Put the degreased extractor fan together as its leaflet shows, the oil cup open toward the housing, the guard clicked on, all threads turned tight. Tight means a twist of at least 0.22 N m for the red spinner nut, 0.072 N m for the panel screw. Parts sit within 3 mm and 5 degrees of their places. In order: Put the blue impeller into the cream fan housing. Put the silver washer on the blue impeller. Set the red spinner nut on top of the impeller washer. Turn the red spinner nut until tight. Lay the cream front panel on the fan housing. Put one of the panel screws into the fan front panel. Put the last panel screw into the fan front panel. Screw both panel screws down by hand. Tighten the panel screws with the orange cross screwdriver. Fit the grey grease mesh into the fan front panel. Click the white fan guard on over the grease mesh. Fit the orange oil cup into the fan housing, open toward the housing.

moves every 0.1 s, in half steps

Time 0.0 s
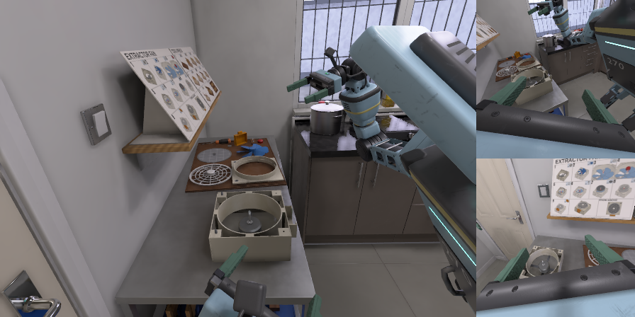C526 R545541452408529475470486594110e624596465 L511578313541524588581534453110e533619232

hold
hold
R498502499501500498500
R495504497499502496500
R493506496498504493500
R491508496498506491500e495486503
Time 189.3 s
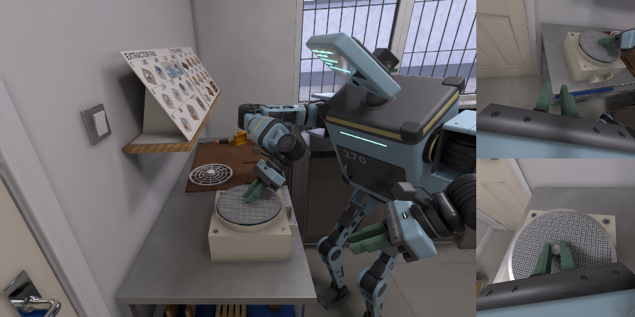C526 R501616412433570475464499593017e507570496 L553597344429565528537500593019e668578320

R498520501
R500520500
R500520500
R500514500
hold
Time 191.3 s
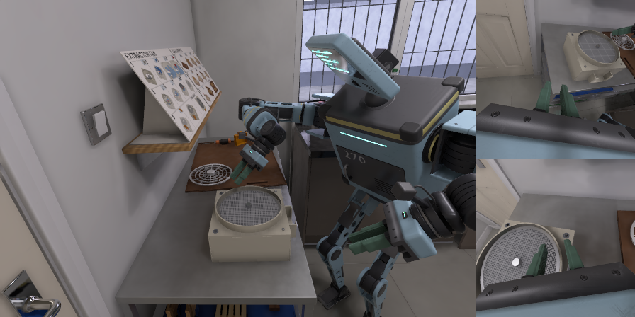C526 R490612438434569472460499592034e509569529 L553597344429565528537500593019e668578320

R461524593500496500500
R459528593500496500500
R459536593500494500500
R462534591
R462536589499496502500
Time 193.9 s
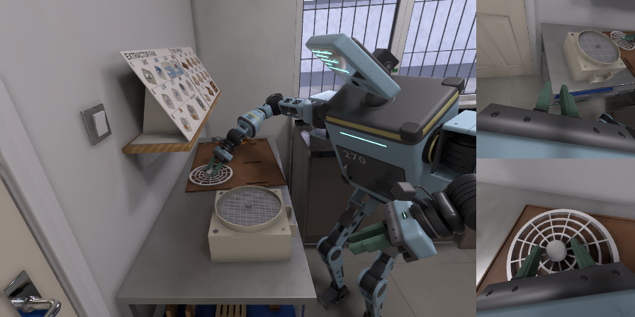C526 R455644517437567461448501585058e547578582 L553597344429565528537500593019e668578320

hold
hold
R500500500500500500467
hold
hold
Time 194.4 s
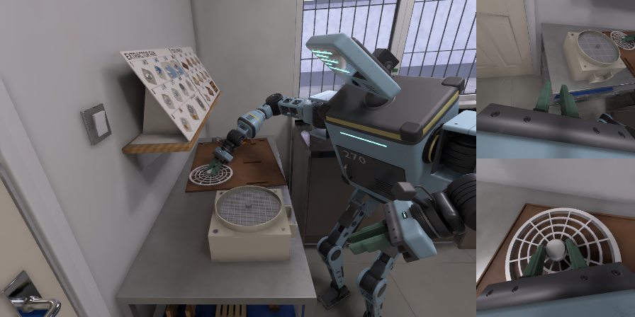C526 R455646517437567461448501585041e547578582 L553597344429565528537500593019e668578320

hold
hold
hold
R502472499
R504444491
R517434467
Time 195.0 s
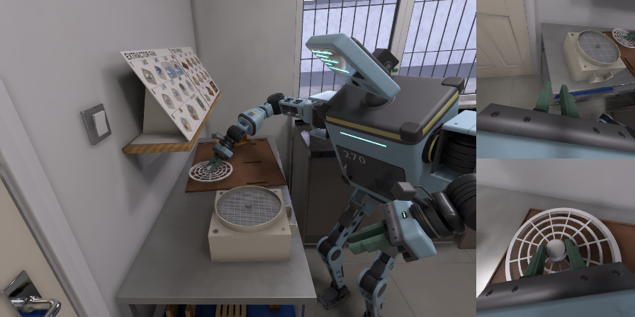C526 R456638516437567461448501585038e549578583 L553597344429565528537500593019e668578320

R532436442
R542440428500502500500
R546442425
R545444423500502500500
R543446422
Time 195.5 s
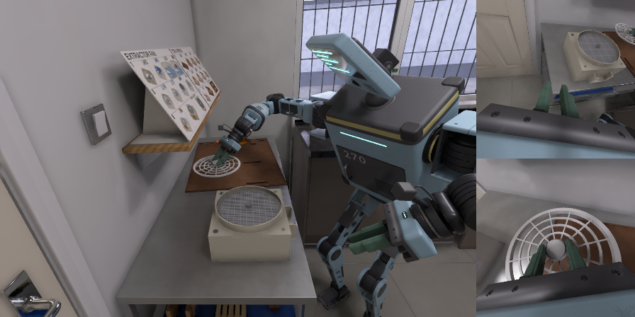C526 R467624498437568462449500586038e547577582 L553597344429565528537500593019e668578320

R538446419500502500500
R532448415
R527452412
R524456409500502500500e433482441 Le498500499
R527462406e429478430
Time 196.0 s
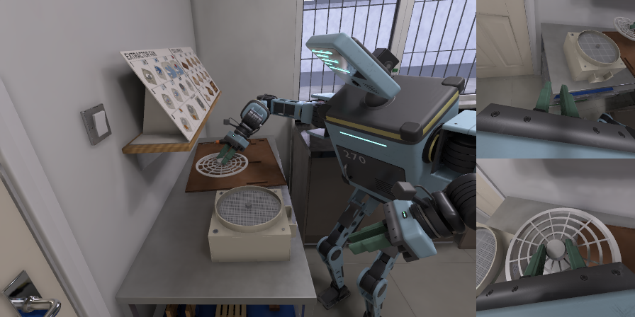C526 R476609473436568464451500587038e532575570 L553597344429565528537500593019e668578320

R529466404e433476425
R535478406498502499500e437480415
R537484404e441480408
R541492405e448484399
R541498405500502500500e452488399
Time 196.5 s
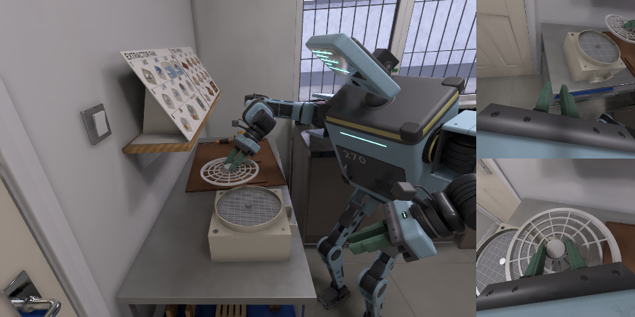C526 R485605450436568464452500588038e515569547 L553597344429565528536500593019e667578320

R541508405e460490392
R541514405e468496386
R539518407e476500386 Le502498501
R541526407500502500500e484504386
R541522407
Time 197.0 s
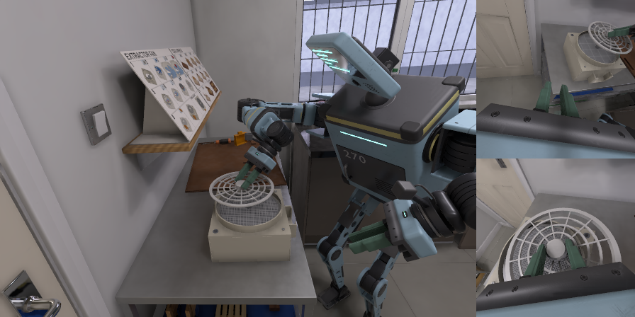C526 R496608424435568465453500588038e507568516 L553597344429565528537500593019e668578320

R539530415
R524516446500500500500
hold
hold
hold
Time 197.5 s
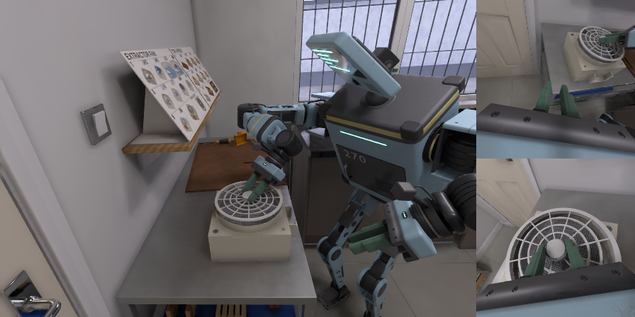C526 R502612412435568466454500589038e507570502 L553597344429565528537500593019e668578320

R498506499
R499514498
R498514499
R500512500499500502500
R500510500
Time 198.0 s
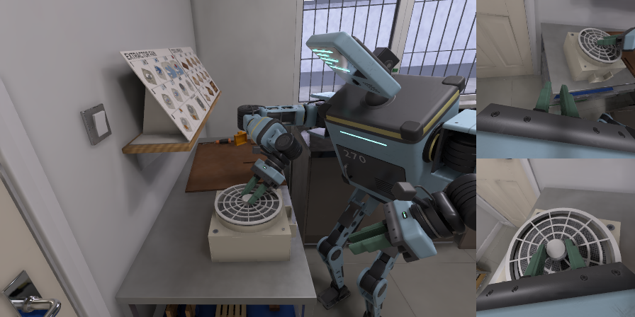C526 R501615412435567466454500589038e507572502 L553597344429565528537500593019e668577320

R500510500
R499506502
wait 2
R498510501
R498516499
R496522499
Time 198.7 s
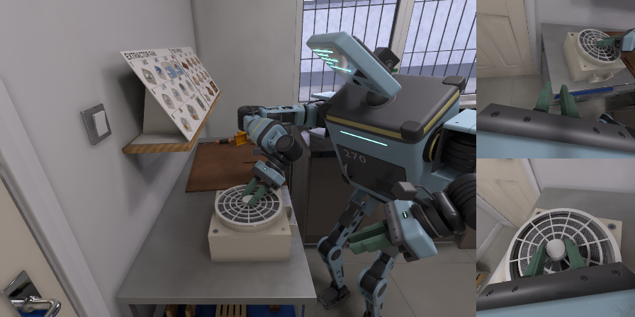C526 R501616412434566465454500589038e507573502 L554597344429565528537500593019e668577320

R496528499e499506498
hold
R496528501
hold
hold
R494536500
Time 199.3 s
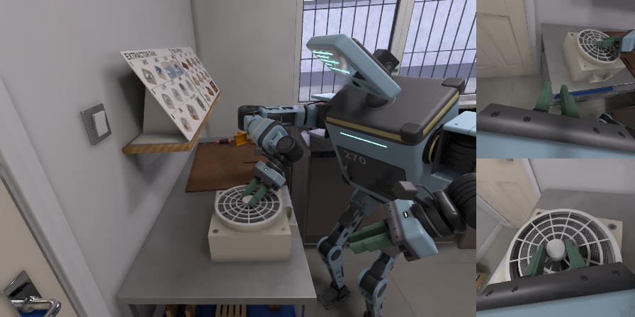C526 R501616412433565465453500589038e507572502 L554597344429565528537500593019e667579320

R492544500
R492546500
R492544500
R494534500
R496520501
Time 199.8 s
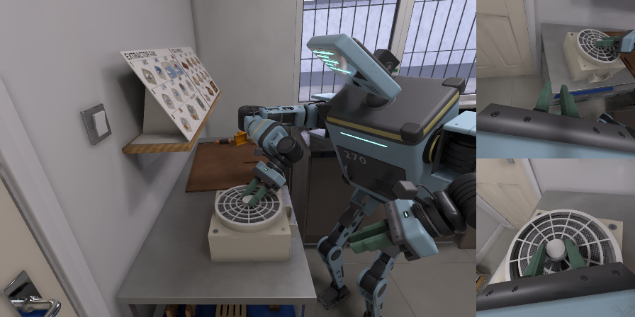C526 R501616412432564464453501588038e506573502 L554597344429565528537500593019e667579320

R498508501
R499496502
R499494502
hold
hold
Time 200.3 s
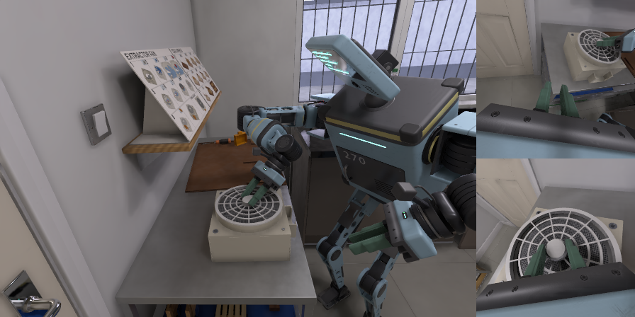C526 R501616412435567465453501588038e506573502 L553597344429565528537500593019e667579319

hold
R499496502
R499498502502502501518
hold
hold
R500502500
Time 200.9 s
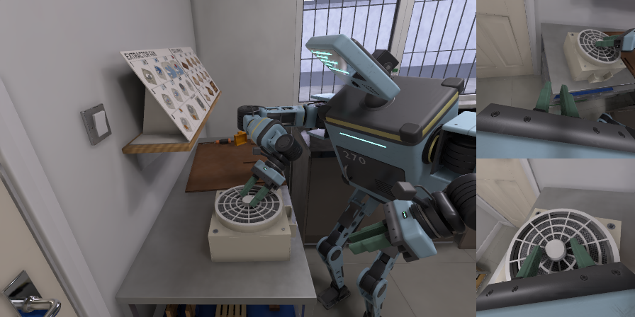C526 R501616412434567466454500589056e506572502 L553597344429565528537500593019e667578320

R500498500
R500470500
R500444506500502500500e502462507
R493444533501512496500
R485462564504524493500
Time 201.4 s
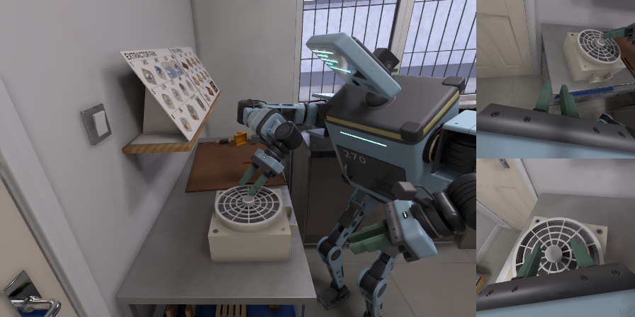C526 R500606417434569471460500592056e507566504 L553597344429565528537500593019e668578320

R478488591504534491500
R476504607503542488500
R476512614503546488500e500504562
R476512616501546488500e505500569
R476512616501544488500e508492570
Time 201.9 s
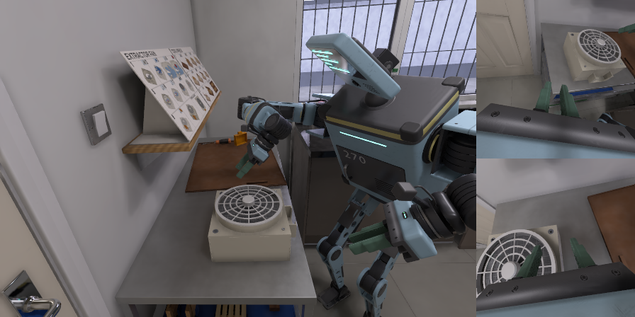C526 R494607446435576498498500600056e507566519 L553597344429565528537500593019e668578320

R478512614501544488500e514488572 Le500498500
R481512613499546487500e520482575
R481512613497546487500e523488576
R485510612497544487500e525504577
R487510612497544489500e529512578
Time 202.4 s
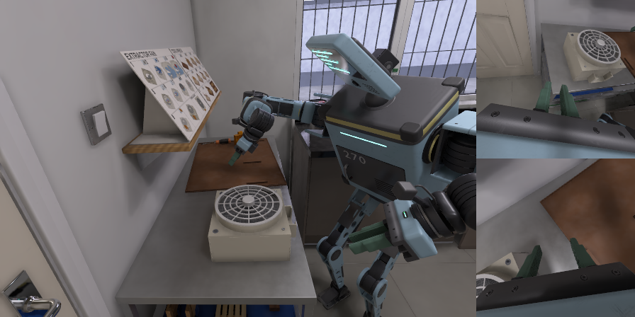C526 R489610477449583521539500592056e513564540 L553597344429565528537500593019e668578320

R489514613497544489500e534516577
R490512611495544488500e538514574
R492510610492544490500
R494510610492544492500
R498510611492544492500
